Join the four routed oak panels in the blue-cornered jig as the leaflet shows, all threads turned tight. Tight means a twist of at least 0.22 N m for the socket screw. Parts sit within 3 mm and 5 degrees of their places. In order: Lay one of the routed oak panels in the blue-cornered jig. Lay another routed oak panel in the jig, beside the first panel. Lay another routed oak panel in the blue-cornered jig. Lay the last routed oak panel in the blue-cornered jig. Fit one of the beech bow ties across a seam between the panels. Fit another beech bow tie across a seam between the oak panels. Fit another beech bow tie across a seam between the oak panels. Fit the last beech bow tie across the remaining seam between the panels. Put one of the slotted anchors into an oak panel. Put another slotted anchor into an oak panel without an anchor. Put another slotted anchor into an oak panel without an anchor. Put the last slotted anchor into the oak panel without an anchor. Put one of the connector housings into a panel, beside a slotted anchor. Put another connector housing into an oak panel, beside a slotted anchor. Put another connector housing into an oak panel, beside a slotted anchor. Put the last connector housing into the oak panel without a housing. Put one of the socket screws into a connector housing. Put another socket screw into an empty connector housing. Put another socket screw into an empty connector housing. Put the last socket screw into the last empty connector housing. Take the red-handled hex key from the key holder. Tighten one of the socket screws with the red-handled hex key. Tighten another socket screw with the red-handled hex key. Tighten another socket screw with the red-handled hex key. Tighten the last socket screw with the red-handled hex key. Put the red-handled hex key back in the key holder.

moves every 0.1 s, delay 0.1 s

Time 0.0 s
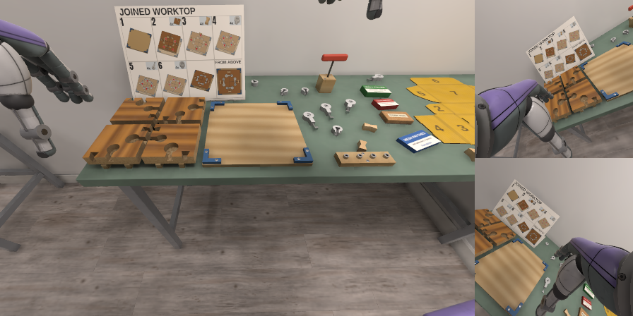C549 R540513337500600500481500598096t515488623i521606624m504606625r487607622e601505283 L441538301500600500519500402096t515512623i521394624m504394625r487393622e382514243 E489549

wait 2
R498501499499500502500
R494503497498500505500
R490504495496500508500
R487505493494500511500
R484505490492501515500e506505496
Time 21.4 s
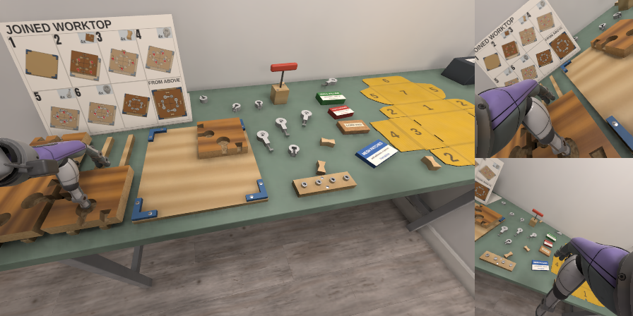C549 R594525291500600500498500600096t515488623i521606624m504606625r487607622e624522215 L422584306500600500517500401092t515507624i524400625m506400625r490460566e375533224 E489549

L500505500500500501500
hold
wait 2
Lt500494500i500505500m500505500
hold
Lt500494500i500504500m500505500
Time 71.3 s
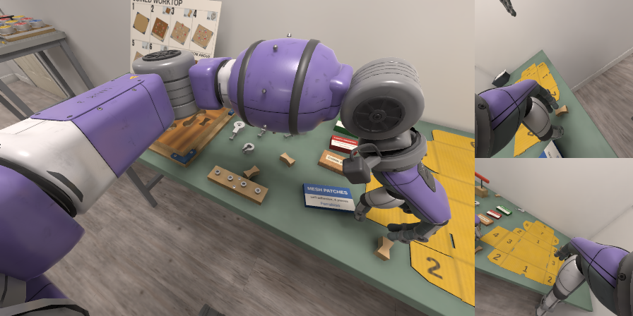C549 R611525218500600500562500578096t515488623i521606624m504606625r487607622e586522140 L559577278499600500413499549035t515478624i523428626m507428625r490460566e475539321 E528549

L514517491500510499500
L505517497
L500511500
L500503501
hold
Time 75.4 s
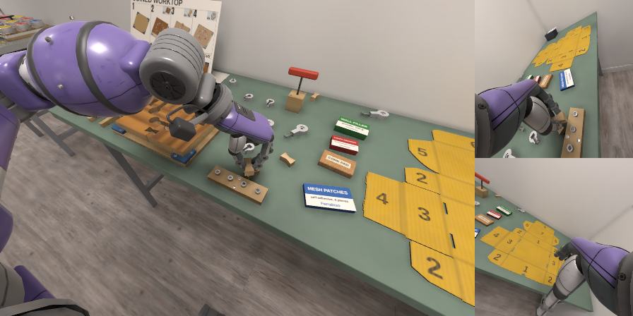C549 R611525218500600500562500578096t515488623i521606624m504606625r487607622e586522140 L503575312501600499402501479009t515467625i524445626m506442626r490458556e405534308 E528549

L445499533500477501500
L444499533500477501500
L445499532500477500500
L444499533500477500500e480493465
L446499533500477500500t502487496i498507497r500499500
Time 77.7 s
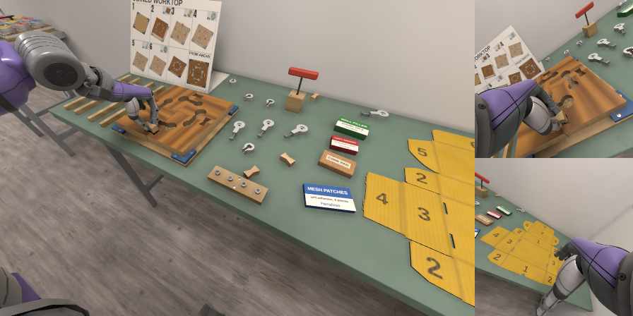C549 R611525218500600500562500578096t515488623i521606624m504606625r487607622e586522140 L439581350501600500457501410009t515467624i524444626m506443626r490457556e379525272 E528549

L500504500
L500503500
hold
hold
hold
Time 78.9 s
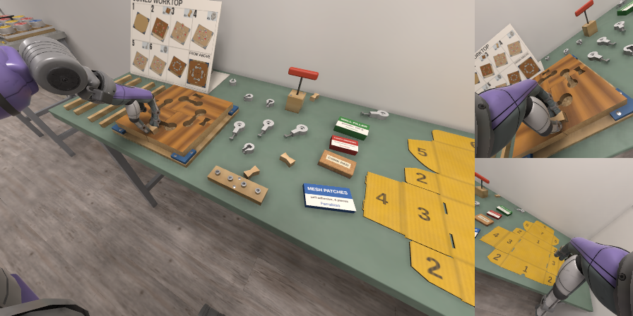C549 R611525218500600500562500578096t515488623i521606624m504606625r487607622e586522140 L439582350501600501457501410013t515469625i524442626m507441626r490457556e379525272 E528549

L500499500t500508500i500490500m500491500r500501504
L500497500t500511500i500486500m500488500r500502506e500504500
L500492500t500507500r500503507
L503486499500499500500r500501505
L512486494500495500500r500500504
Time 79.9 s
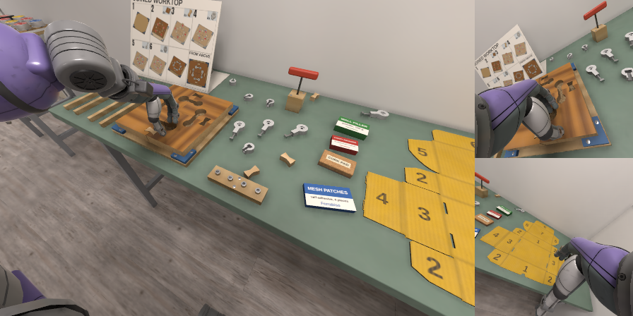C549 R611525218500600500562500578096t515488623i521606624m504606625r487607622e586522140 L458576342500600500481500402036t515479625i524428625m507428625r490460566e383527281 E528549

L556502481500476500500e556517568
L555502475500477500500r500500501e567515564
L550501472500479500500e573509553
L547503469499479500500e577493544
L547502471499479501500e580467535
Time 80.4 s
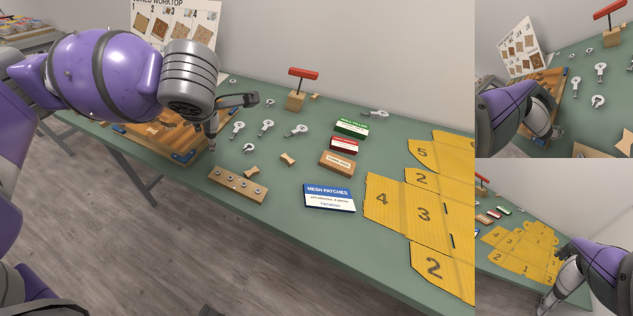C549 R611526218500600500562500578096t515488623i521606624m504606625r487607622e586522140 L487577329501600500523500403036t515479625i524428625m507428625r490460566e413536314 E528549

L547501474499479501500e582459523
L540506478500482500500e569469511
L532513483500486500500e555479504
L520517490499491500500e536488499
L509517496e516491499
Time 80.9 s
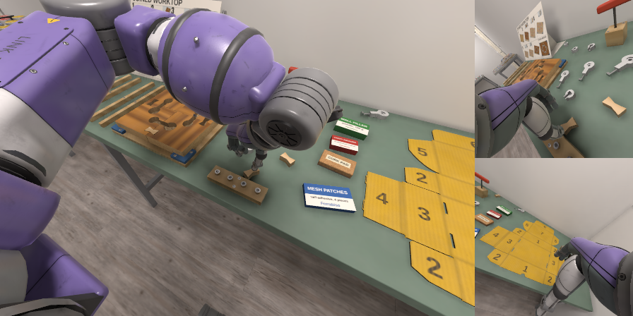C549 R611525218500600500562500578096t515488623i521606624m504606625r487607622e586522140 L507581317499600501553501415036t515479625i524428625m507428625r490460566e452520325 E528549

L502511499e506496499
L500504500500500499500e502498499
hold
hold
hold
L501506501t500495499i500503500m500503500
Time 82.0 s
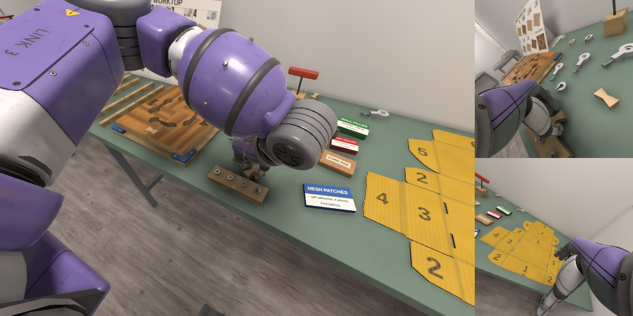C549 R611525218500600500562500578096t515488623i521606624m504606625r487607622e586522140 L509590317500600500554500416026t515473624i524432625m507432625r490460566e459517324 E528549

Li500504500m500504500
Lt500497500i500504500m500504500
Lt500496500i500504500m500505500
Li500504500m500505500
L500500500t500496500i500504500m500505500
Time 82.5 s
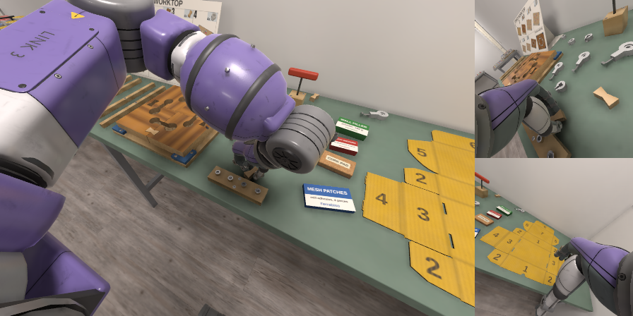C549 R611526218500600500562500578096t515488623i521606624m504606625r487607622e586522139 L509592317500600500554500416015t515468624i524438625m507439625r490460566e460518324 E528549

Lt500498500i500504500m500505500
Li499500500m500501500
Lt501494498i499501499m499502498r500500498
Lt501489497i499503499m499503498r500500497
Lt501488496i500505498m499505497
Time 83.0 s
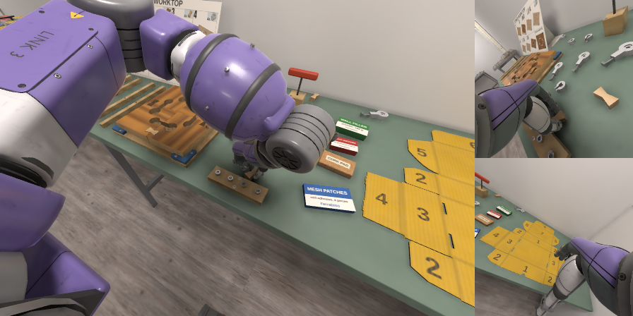C549 R611526218500600500562500578096t515488623i521606624m504606625r487607622e586522140 L509592317500600500554500416011t515467625i523440625m507442625r490460566e459518324 E528549

L500499500i500506498r500500497
L500492500m500506498r500500497e500489498
L500484501e499478496
L497473503500499500500r500500497e494474494
L492466507500498500500e486469492
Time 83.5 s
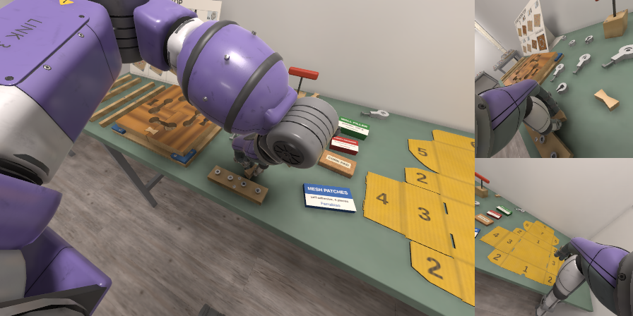C549 R611525218500600500562500578096t515488623i521606624m504606625r487607622e586522140 L509588317500600500554500416009t515465624i524441625m506442625r490460561e459513323 E528549

L477473519500496500500r500499497e470474492
L463484531500494500500e455490494
L456493537500494501500e447506496
L454497539500493501500r500499498
L452498540500492500500
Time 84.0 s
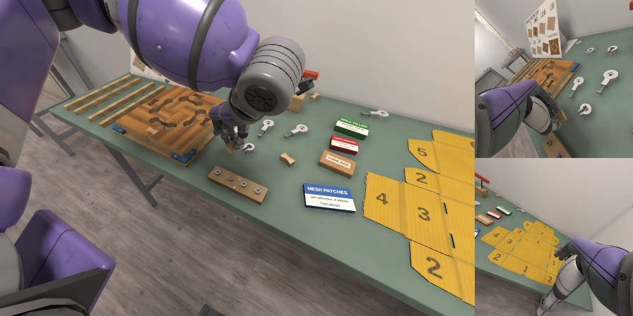C549 R611526218500600500562500578096t515488623i521606624m504606625r487607622e586522140 L495576329500600500561500421009t515465624i524441625m507442625r490459558e440505320 E528549

L453498540501493500500
L452499540501493501500e460510486
L453499540500492501500e467513487
L454498540500492501500e470517488
L453499540501493501500e477513489
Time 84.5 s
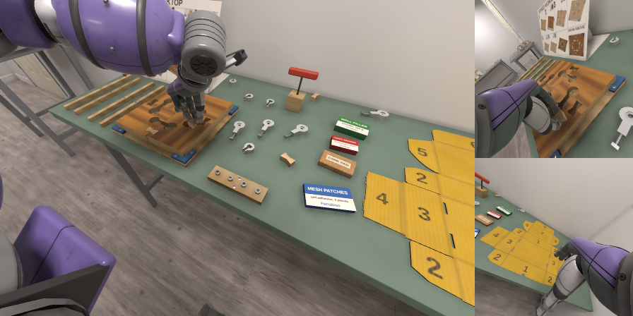C549 R611525218500600500562500578096t515488623i521606624m504606625r487607622e586522140 L471575349500600499570500429009t515465624i524441625m507442625r490458556e416512313 E528549

L453499540501493500500
L454498539501493500500
L453498541501492501500
L455499539501493501500
L458501536501493500500
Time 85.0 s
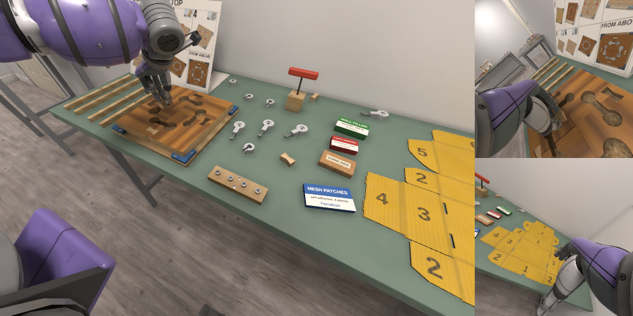C549 R611525218500600500562500578096t515488623i521606624m504606625r487607622e586522140 L443574373500600499581500441009t515465624i524441625m507442625r490458556e407518309 E528549

L465504530501494500500
L481509518
L493513509501499501500
L499510503
hold
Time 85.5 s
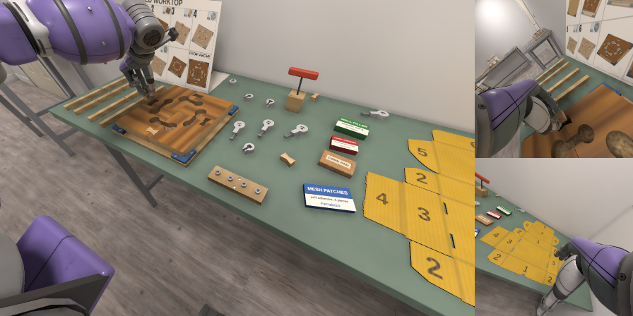C549 R611525218500600500562500578096t515488623i521606624m504606625r487607622e586522140 L428578386499600499585500448009t515465624i524441625m507442625r490458556e409520310 E528549

hold
hold
hold
L502502500500501500500
L503504500500502500500
L503505501
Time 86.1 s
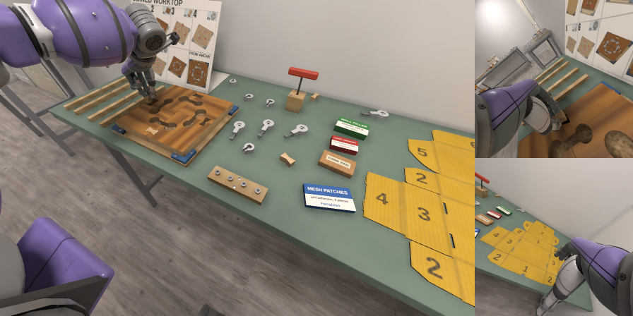C549 R611525218500600500562500578096t515488623i521606624m504606625r487607622e586522140 L428579386499600499585500447009t515465624i524441625m507442625r490458556e409521311 E528549

L501505501
L500505500
L500504500
L500503500
hold
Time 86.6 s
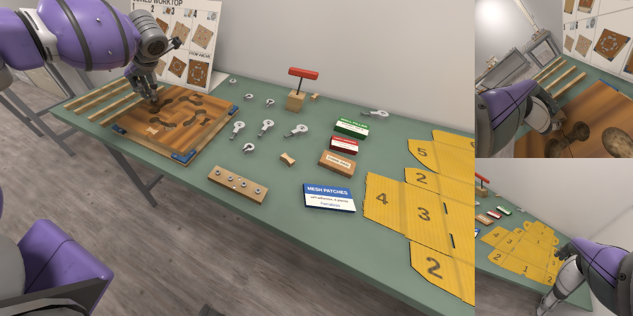C549 R611525218500600500562500578096t515488623i521606624m504606625r487607622e586522140 L429582387499600499584501446009t515465624i524441625m507442625r490458556e409521311 E528549

hold
hold
hold
L500499500t500495499i499503500m500503499r500499500
Lt499500500i500501500m500501500r500501500
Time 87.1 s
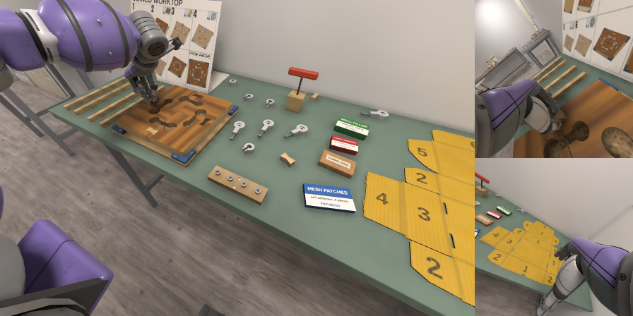C549 R611525218500600500562500578096t515488623i521606624m504606625r487607622e586522140 L429582387499600499584501446009t515466624i524441625m507442625r490458556e409522311 E528549

Lt500501500i500499500m500499500r500501500
Lt500501500i500498500m500498500r500501500
Lt500502500i500497500m500497500r500499500
L500499500t500502500i500497500m500497500
Lt500508500i500492500m500490500r500501504
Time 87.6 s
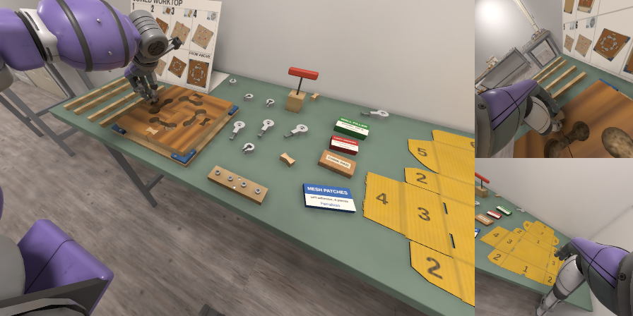C549 R611525218500600500562500578096t515488623i521606624m504606625r487607622e586522140 L429582387499600499584501446014t515468624i524438625m507440626r490458556e409522311 E528549

L500497500t500513500i500487500m500485500r500502506
L500491499t500517500i500483500m500482500r500502506e500494499
L504485498500501500500t500515500i500485500m500485500r500500506
L518485490500502500500i500491500r500500504
L534490481500503500500
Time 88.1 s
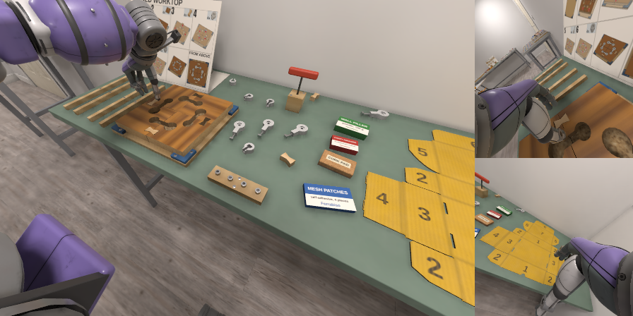C549 R611525218500600500562500578096t515488623i521606624m504606625r487607622e586522140 L430577386499600499584501446054t515487624i524418625m507418626r490460564e409519310 E528549

L547495474500505500500r500500501
L555500470500506500500e513491507
L557502469500505499500
L557501468500505499500
L557502468499506500500
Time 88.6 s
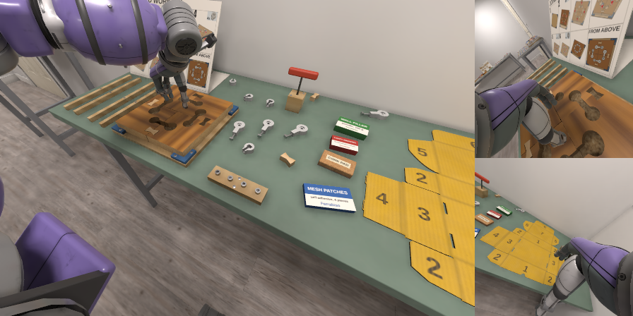C549 R611525218500600500562500578096t515488623i521606624m504606625r487607622e586522140 L457576371499600501579501438059t515490624i524416625m507416626r490460566e414516313 E528549

L557502469499506500500e532492514
L558502468499506499500e538491514
L557501469499505499500e542493513
L556502469499505500500e544493511
L557502468500506500500e548495509
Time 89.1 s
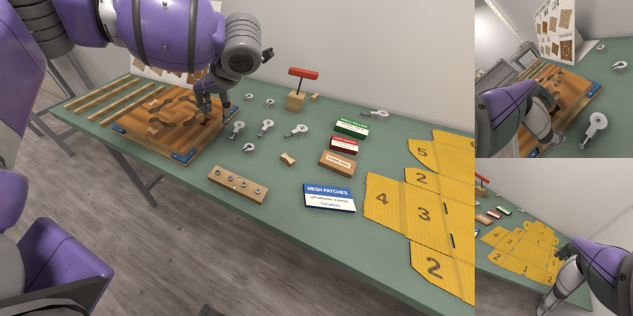C549 R611525218500600500562500578096t515488623i521606624m504606625r487607622e586522140 L488576353500600500572500430059t515490624i524416625m507416626r490460566e432513320 E528549

L556501469500506499500e548497506
L557501469499506499500e555489500
L557502468499506500500e556489496
L554502470500505500500e553495493
L548507473500505499500
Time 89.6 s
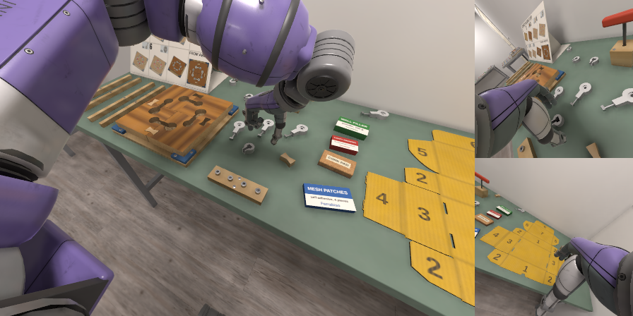C549 R611525218500600500562500578096t515488623i521606624m504606625r487607622e586522140 L519577335499600500563501423059t515490624i524416625m507416626r490460566e461508322 E528549

L539513478500504499500
L523517487
L509517495
L501510500
L499504501
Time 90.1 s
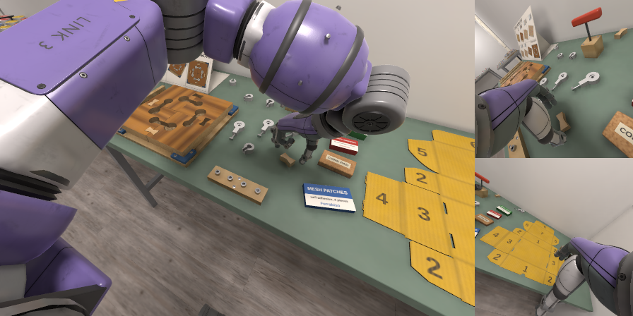C549 R611525218500600500562500578096t515488623i521606624m504606625r487607622e586522140 L533585327500600500560500420059t515490624i524416625m507416626r490460566e479513319 E528549

hold
L500500500
hold
hold
L500506501500501500500t500495500i500505500m500506500
L501512501
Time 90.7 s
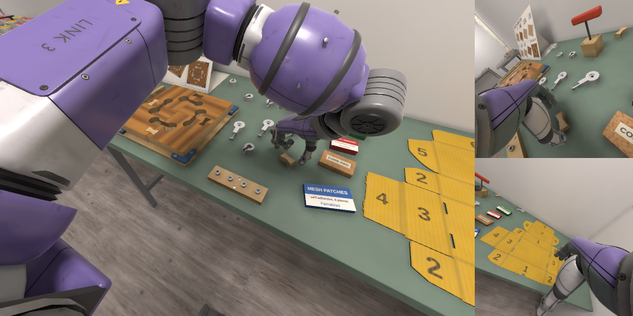C549 R611525218500600500562500578096t515488623i521606624m504606625r487607622e586522140 L533585327500600500560500420059t515490624i524416625m507416626r490460566e479513319 E528549

L501514501t500495500i500505500m500506500
L501513500t500496500i500505500m500506500
L500508500t500496500i500505500m500506500
Lt500496500i500505500m500506500
Lt500496500i500505500m500506500
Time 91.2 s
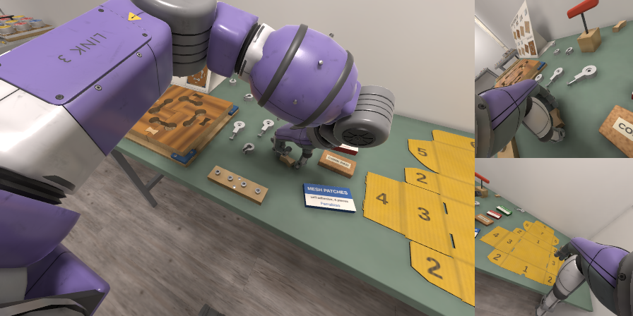C549 R611525218500600500562500578096t515488623i521606624m504606625r487607622e586522140 L534591328500600500559500420042t515483624i524425626m507427626r490460566e480517319 E528549

Lt500496500i500505500m500506500
Lt500496500i500506500m500506500
Lt500500499i500506500m500502499
Li500503500
Lt501494499m499504498
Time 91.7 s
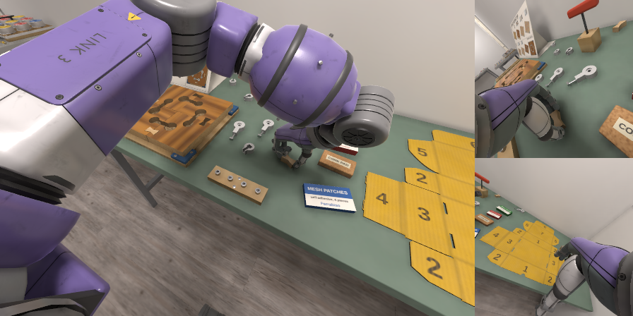C549 R611525218500600500562500578096t515488623i521606624m504606625r487607622e586522140 L534591328500600500559500420034t515481624i524432626m507433626r490460566e480517319 E528549

Lt501488499i499502499m499505499r500500498
Lt501485498i499504498m500506498r500500497
Li499505498
Li499506499m500507498r500500497
L500499500r500500497
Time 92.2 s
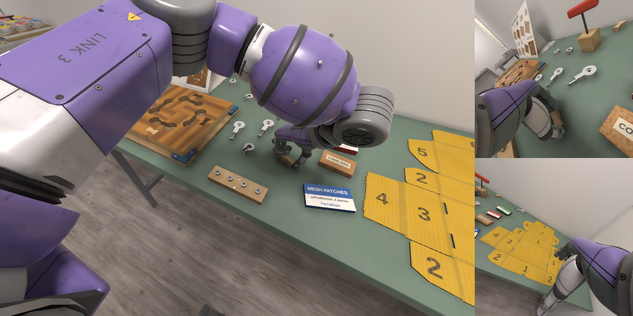C549 R611525218500600500562500578096t515488623i521606624m504606625r487607622e586522140 L534591328500600500559500420032t515479624i524432625m507433625r490460563e480517319 E528549

L500493500e498492499
L500485500r500499497
L500476499
L500470500
L500473500r500499498e497478495
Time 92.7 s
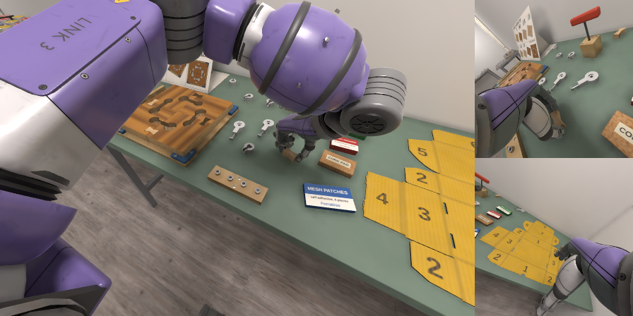C549 R611525218500600500562500578096t515488623i521606624m504606625r487607622e586522140 L533583327500600500559500420032t515479624i523432626m506433626r490459558e479513319 E528549

L500481500e500477493
L500490500e502486495
Lt500487498r500499499
hold
hold
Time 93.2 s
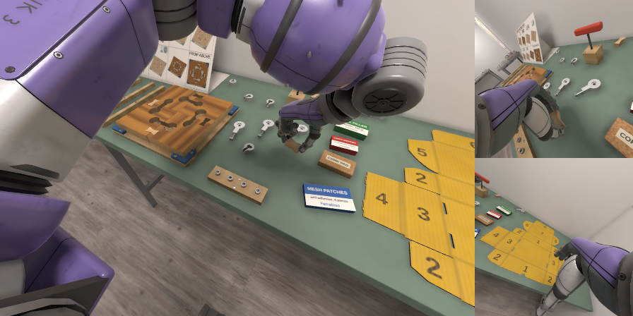C549 R611526218500600500562500578096t515488623i521606624m504606625r487607622e586522140 L533577328500600500559500420032t515479624i523432626m506433626r490457556e478505317 E528549

hold
B505497500
B513491500
B523483500
B531477500
B538472500
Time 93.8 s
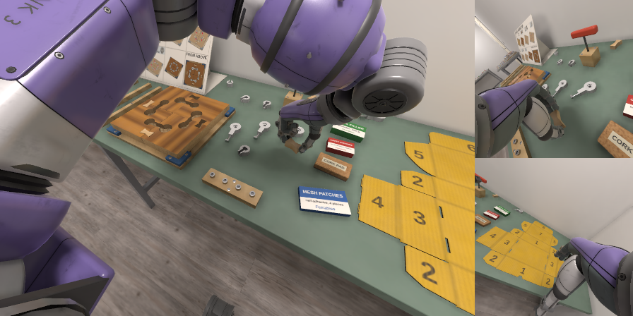C549 R611525218500600500562500578096t515488623i521606624m504606625r487607622e587522140 L534576328500600500559500419032t515479625i523432626m506433626r490457556e479505317 E528549

B542469500
B545467500
B547465500
B545467500
B542469500
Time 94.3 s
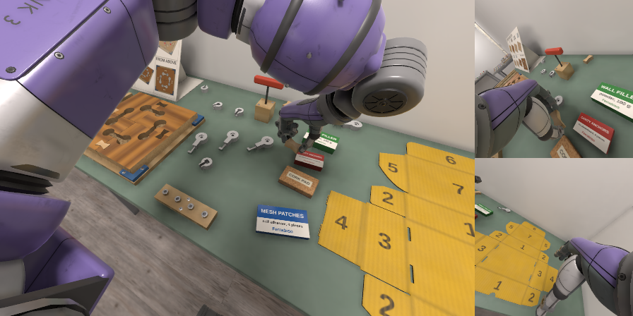C549 R611526218500600500562500578096t515488623i521606624m504606625r487607622e586522139 L533577328500600500559500420032t515479625i523432626m506433626r490457556e478505317 E528549

B537473500
B531478500
B524482500
B515489500
hold
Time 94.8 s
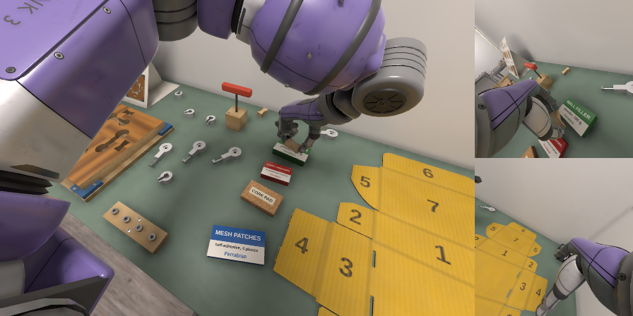C549 R611526218500600500562500578096t515488623i521606624m504606625r487607622e586522139 L533577328500600500559500420032t515479625i523432626m506433626r490457556e478505316 E528549

hold
hold
hold
hold
Lt499488497i500506498
